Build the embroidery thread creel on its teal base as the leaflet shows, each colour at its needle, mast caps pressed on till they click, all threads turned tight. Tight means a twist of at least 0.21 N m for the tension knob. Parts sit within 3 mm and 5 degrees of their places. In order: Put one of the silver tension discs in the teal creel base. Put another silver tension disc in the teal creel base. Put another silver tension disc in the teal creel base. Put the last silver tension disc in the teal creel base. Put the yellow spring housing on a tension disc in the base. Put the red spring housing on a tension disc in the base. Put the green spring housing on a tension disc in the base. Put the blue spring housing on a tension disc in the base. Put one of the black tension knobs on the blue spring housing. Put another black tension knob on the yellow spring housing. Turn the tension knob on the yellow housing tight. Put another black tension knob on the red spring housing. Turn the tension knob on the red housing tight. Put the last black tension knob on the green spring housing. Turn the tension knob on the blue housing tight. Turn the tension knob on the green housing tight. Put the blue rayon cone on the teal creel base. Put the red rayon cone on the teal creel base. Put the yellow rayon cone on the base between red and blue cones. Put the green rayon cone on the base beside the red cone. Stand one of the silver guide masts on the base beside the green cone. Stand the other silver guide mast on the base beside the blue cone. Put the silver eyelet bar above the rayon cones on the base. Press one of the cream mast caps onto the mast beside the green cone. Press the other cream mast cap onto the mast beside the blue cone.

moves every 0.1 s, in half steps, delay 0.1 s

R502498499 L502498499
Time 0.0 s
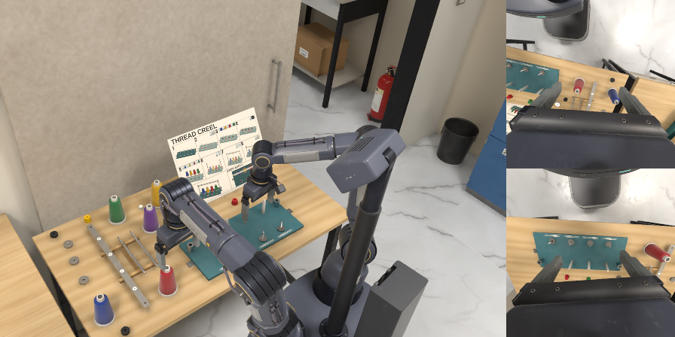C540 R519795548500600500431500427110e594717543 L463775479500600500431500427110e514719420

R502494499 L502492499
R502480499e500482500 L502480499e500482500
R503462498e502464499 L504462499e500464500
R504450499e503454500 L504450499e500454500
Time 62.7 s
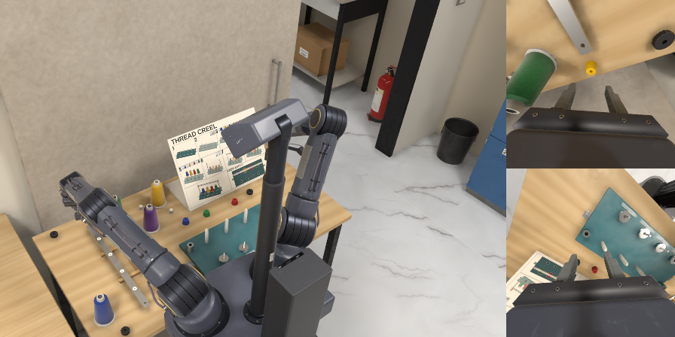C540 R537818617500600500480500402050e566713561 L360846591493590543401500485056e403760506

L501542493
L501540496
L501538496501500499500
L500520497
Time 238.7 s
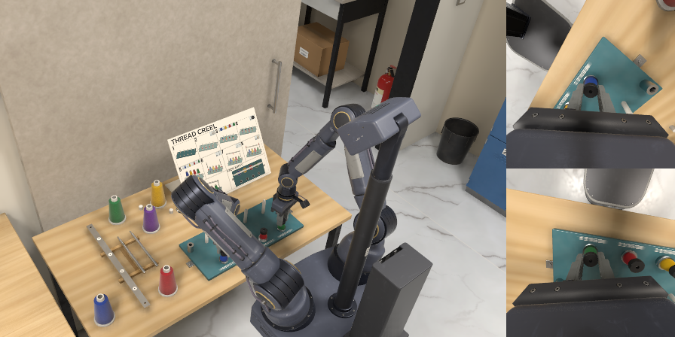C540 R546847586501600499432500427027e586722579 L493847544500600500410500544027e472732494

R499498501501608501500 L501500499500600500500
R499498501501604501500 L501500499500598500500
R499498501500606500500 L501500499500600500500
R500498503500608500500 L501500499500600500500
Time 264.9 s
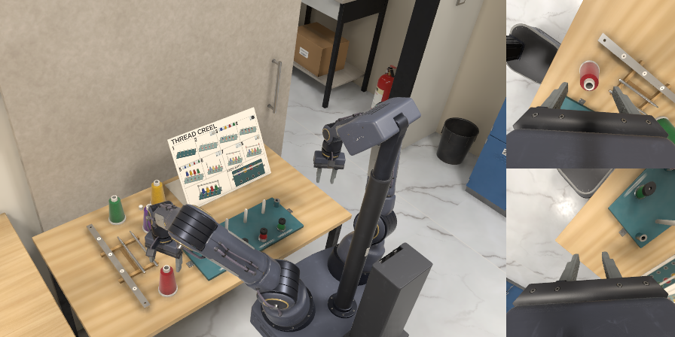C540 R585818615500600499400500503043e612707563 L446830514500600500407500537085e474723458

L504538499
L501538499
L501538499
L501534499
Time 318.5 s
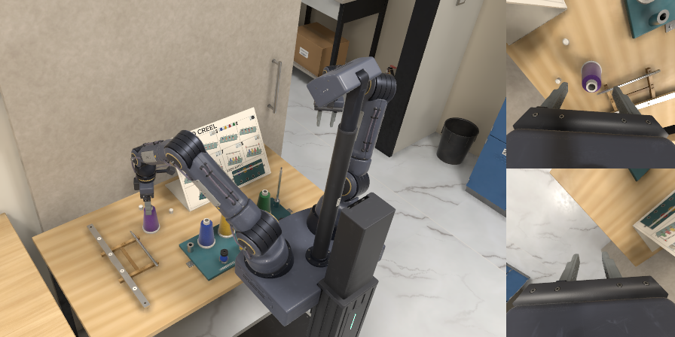C540 R587793673500600500400500502043e609705603 L422832584500600500515500401086e462726535

L503538497
L501538499
L501536499
L501532499
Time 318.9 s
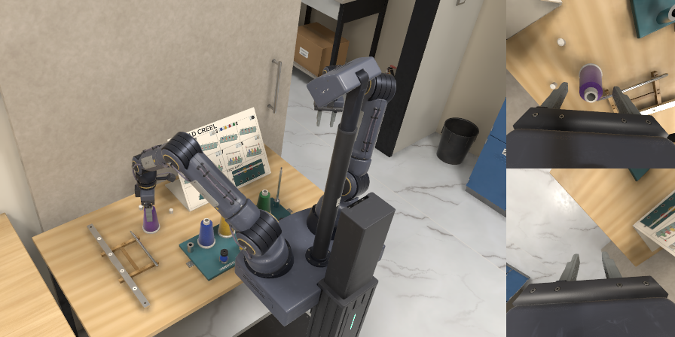C540 R587793673500600500400500502043e609705603 L422840584501600499515499401086e459730538

L501518499
hold
hold
hold
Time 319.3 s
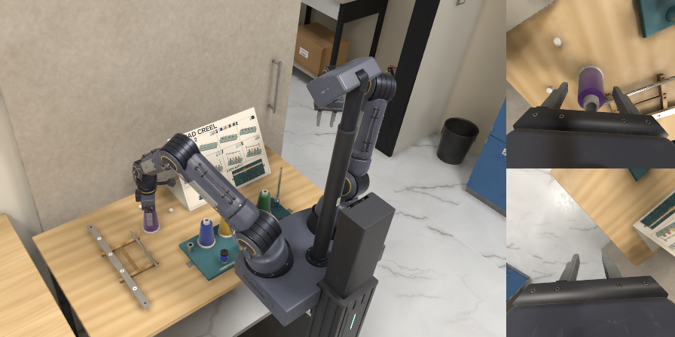C540 R587793673500600500400500502043e610705603 L422845584500600499515499401086e458732539

L501498499500500500460
L501498499500500500460
L501498499501500501460
hold
L501498499500500500460
L501498499500500500466
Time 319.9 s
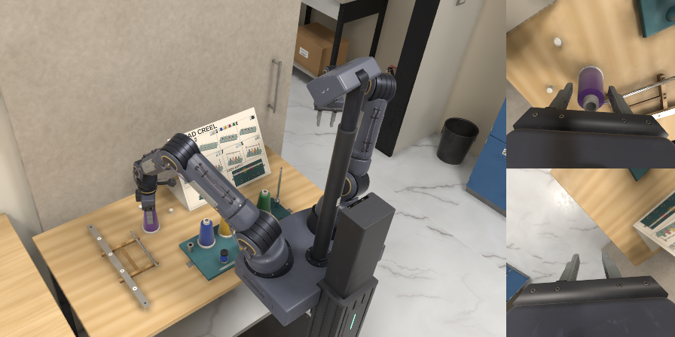C540 R587793673500600500400500502043e610705603 L422845584500600500515500401060e458732539

hold
hold
hold
hold
L501490499
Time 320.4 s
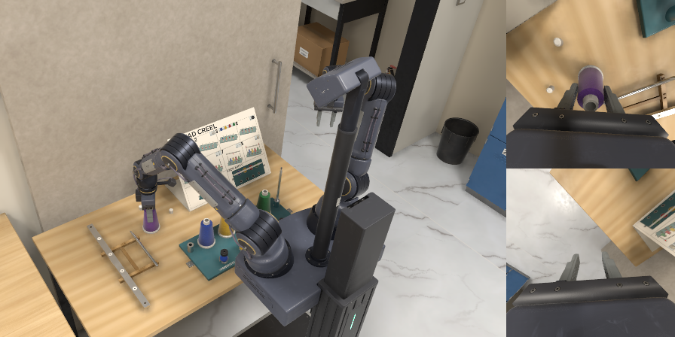C540 R587793673500600500400500502043e609705603 L422845584500600500515500401049e458732539

L501472499
L507454501
L523440506
L538460510
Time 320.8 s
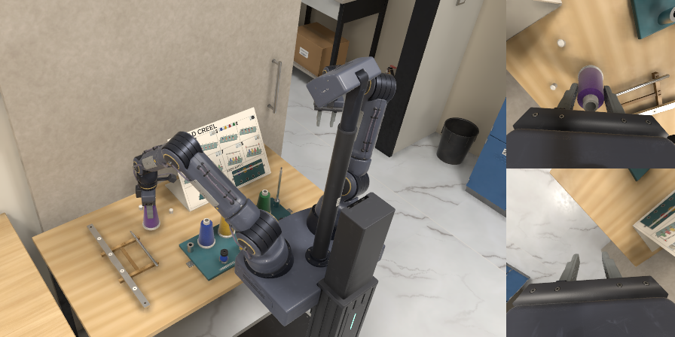C540 R587793673501600500400500502043e610705603 L423838584500600500515500401049e460729538

L547506513
L538538510
L518544504
L506534500
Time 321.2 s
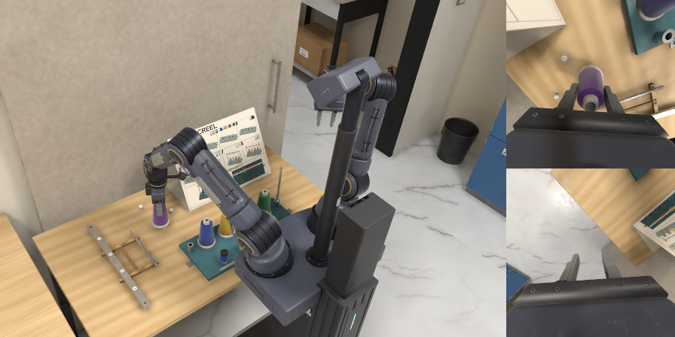C540 R587793673500600500400500502043e609705603 L431840586500600500515500401049e463726539

L501520499
L501510499501500501515
hold
hold
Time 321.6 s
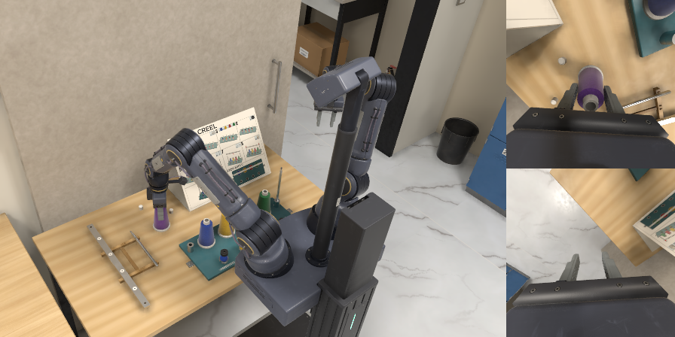C540 R587793673500600500400500502043e610705603 L431844587500600500515500401049e462729541

hold
hold
hold
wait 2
L501474499
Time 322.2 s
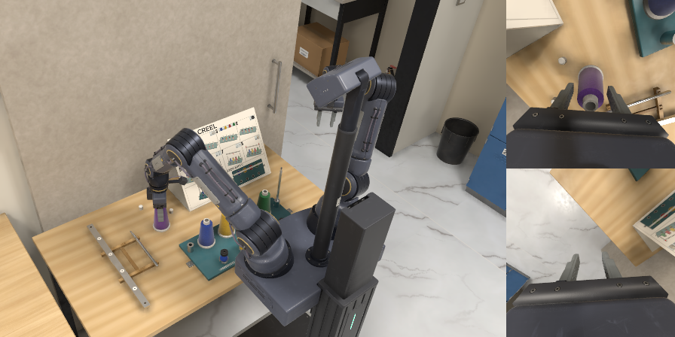C540 R587793673500600500400500502043e609705603 L431844587500600500515500401064e462729541

L501446499500500500476
L501420499500502497500e517470466
L501410496500508494500
L497418489501518490500
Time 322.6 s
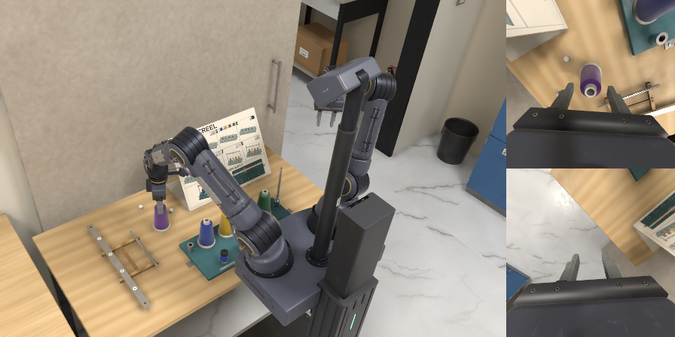C540 R587793673500600500400500502043e609705603 L431832587501600500514500401058e464724537

L494440483501526484500
L487460473500530480500
L480472460498532479500
L474488452498532479500
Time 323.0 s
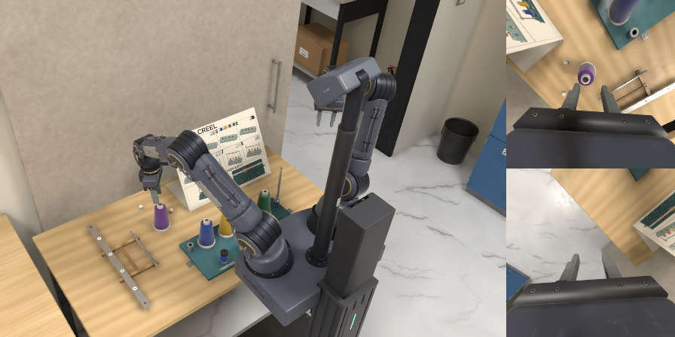C540 R587793673500600500400500502043e609705603 L429820582512599499494500400040e464722530

L473500451497532480500
L474512452494532480500
L477518455494530480500
L477526455493530482500
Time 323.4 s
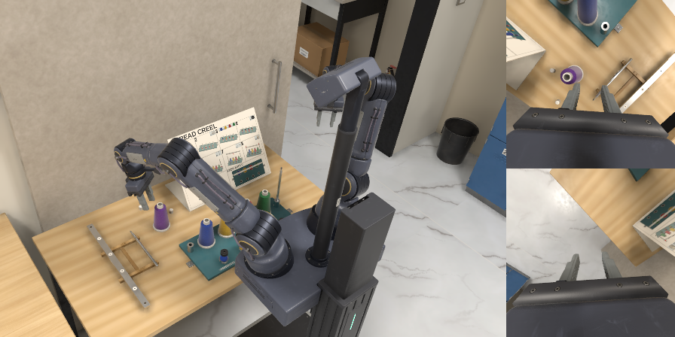C540 R587793673500600500400500502043e609705603 L423821572526596492471500404040e458727527

L479532456493530482500
L483540460491532483500
L486542466489532483500
L487546470487532485500
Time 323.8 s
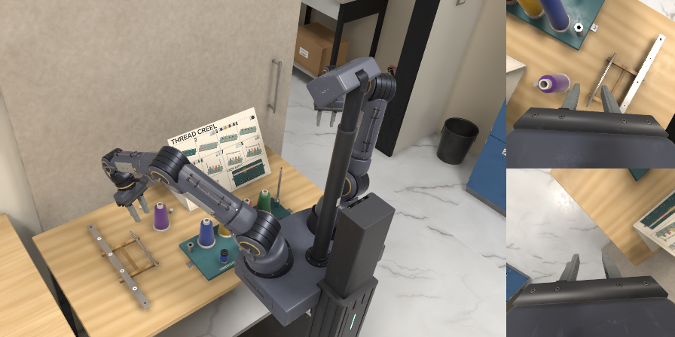C540 R587793673500600500400500502043e610705603 L419828564536591480450500414040e451737530

L489550475487530485500
L494550480489530486500
L497550483489530486500
L499536490490524490500
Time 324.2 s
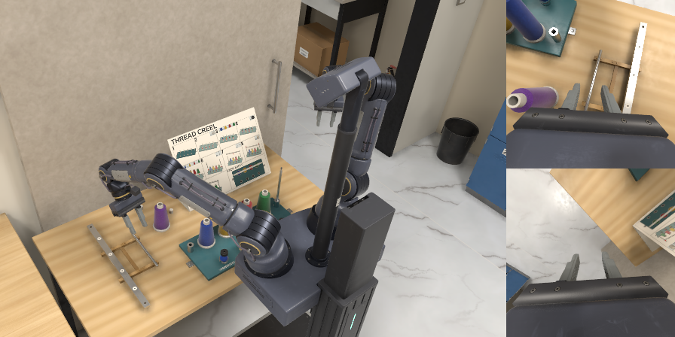C540 R587793673500600500400500502043e610705603 L417839559540584463431500427040e446749536

L500526494491516494500
L500514497494510497500
L500508497499506499500
L500504497
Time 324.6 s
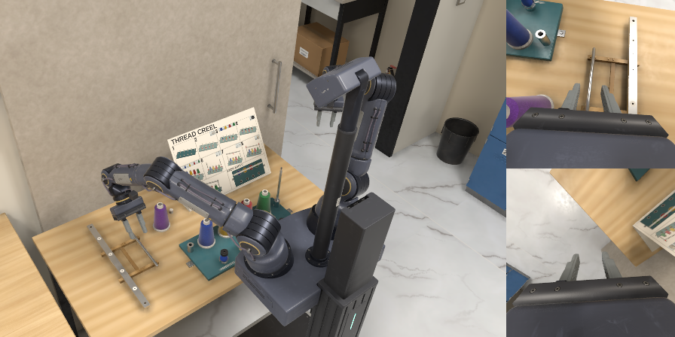C540 R587793673500600500400500502043e610705603 L416844558539580454424500435040e444756541

hold
L501500499500500500500
hold
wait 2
L506514497499504501500
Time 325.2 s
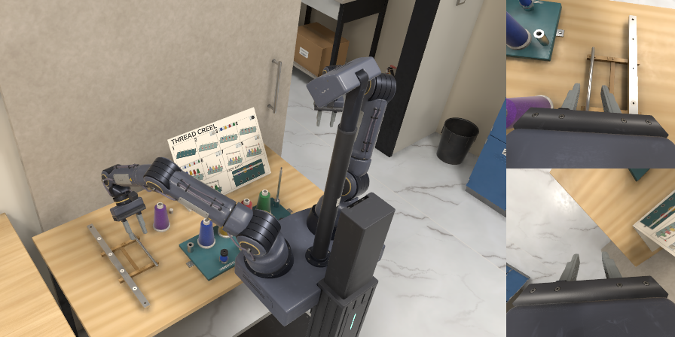C540 R587793673500600500400500502043e610705603 L416845558539580454423500436040e444757541

L508532497497506500500
L508540497499506499500
L504538499
L503538497
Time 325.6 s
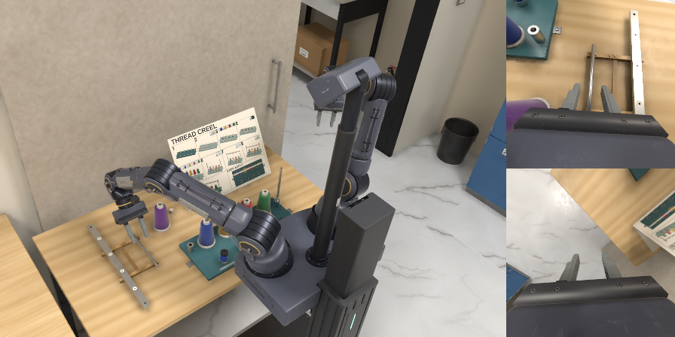C540 R587793673500600500400500502043e610705603 L417852558537579452421500439040e443761543

L503534497
L501518499
L501506499
hold
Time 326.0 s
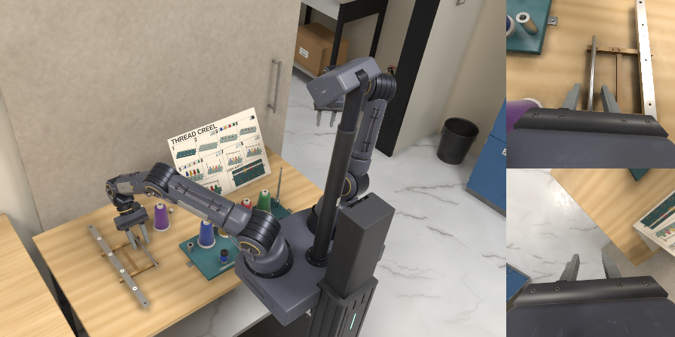C540 R587793673500600500400500502043e610705603 L417857557538579452421500439040e443764544

hold
L500498500500500500460
hold
hold
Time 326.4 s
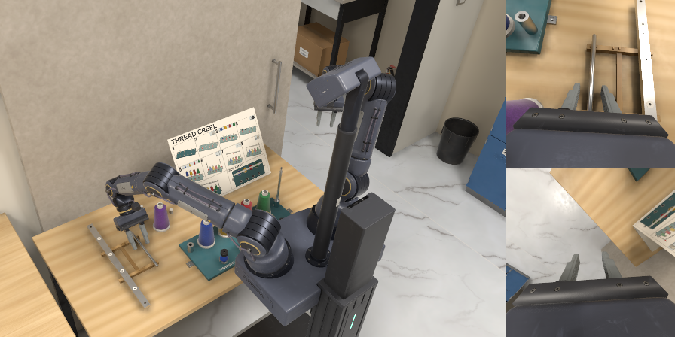C540 R587793673500600500400500502043e610705603 L417858557538579452421500439040e443764544

hold
hold
hold
hold
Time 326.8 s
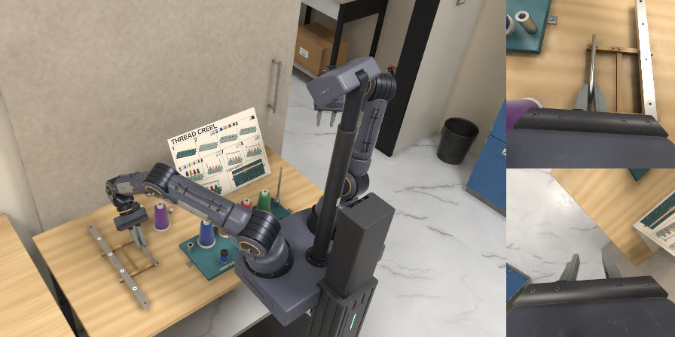C540 R587793673500600500400500502043e610705603 L417858557537579452421500439009e443764544

hold
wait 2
L501472499
L500446500501502501500e507462484
L496440507510510507500
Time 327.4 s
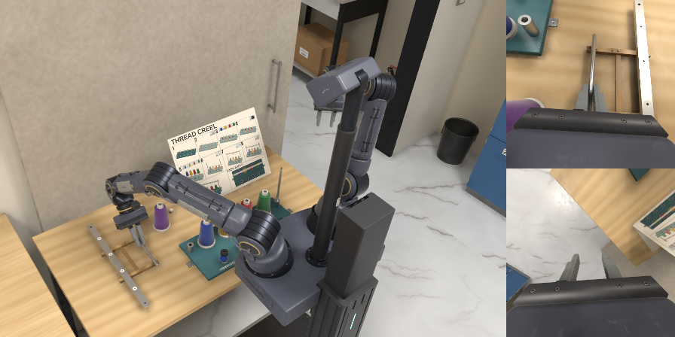C540 R587793673501600500400501502043e610705603 L417854558537579452421500439009e443763544

L492452511518518513500
L492454517524524515500
L494456514524524515500
L500456514526524514500
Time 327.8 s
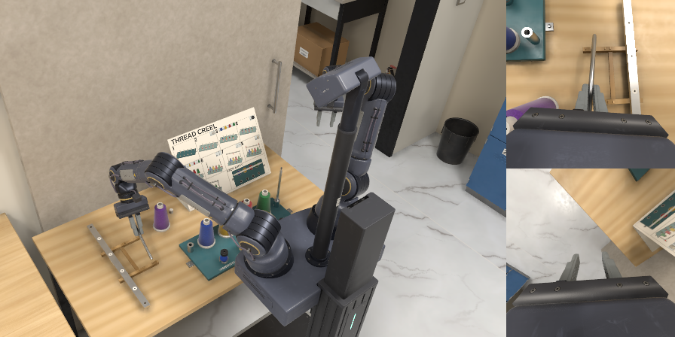C540 R587793673501600500400501502043e610705603 L415844560523588459413500450009e446749538

L506456511527524513500
L513458507527524510500
L517462506527522510500
L521462504528524508500
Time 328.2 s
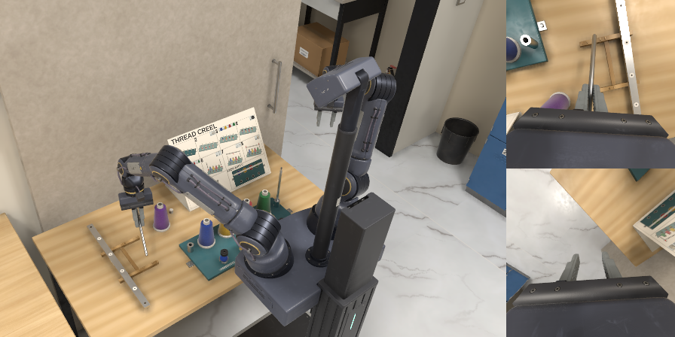C540 R587793673500600500400500502043e610705603 L417835563509596475406500467009e452735529

L527462501528524508500
L531464500528524506500
L534468500530524504500
L534470497528524503500
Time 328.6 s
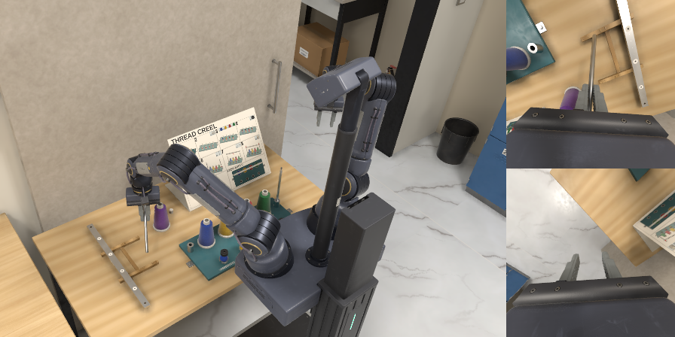C540 R587793673500600500400500502043e609705603 L423828563501600495401500484009e459724517

L538470496530524501500
L538472496530524501500
L540474494530524498500
L541474493528524497500
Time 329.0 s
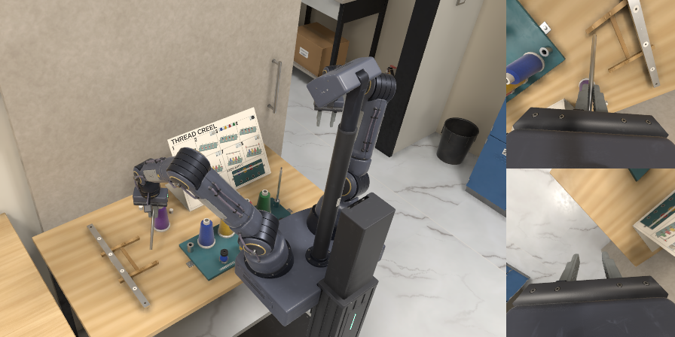C540 R587793673500600500400500502043e609705603 L430822563500599517400500502009e468718505

L544476493530524496500
L544476493530524496500
L542478491528524494500
L545478491528524494500
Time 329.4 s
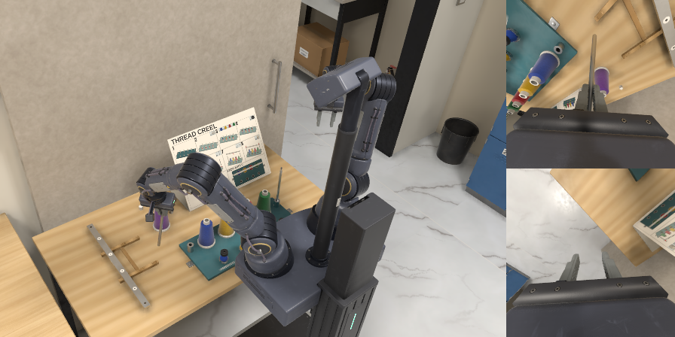C540 R587793673500600500400500502043e609705603 L439817562508592537402500520009e475714496

L547478490530526493500
L548480488530526490500
L548482488528524489500
L549484487527524487500
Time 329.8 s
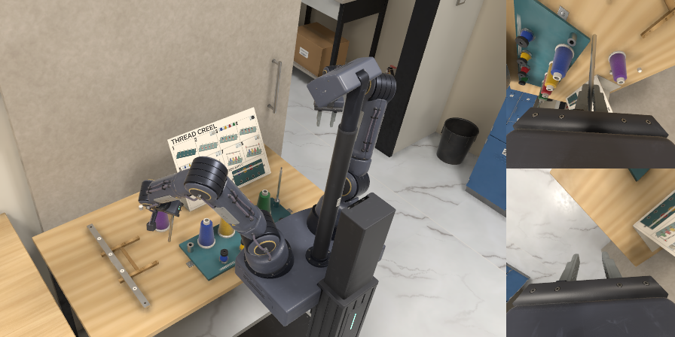C540 R587793673500600500400500502043e609705604 L449813560521582553407500537009e480713491

L551486486527526487500
L551492486525526486500e483520475
L544498487523522486500
L530508490517516489500
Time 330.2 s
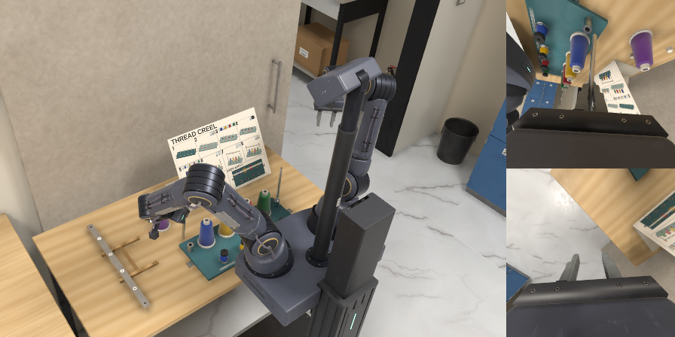C540 R587793673500600500400500502043e609705604 L459811557539568562415500553009e479715487

L517516494508510494500
L508516497504506499500
L506512497
L503508497501502499500
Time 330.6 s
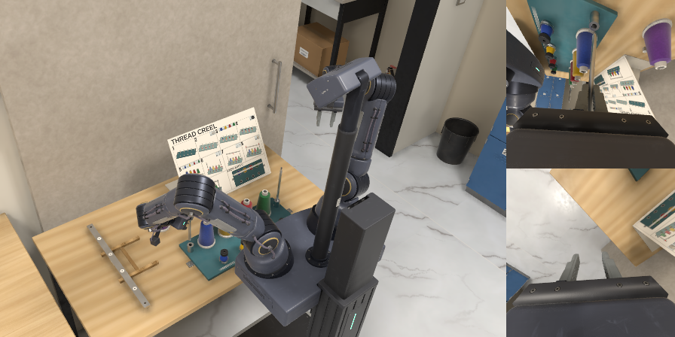C540 R587793673500600500400500502043e609705604 L462814556546562564419500559009e474720483

L503504497
L501502499
hold
hold
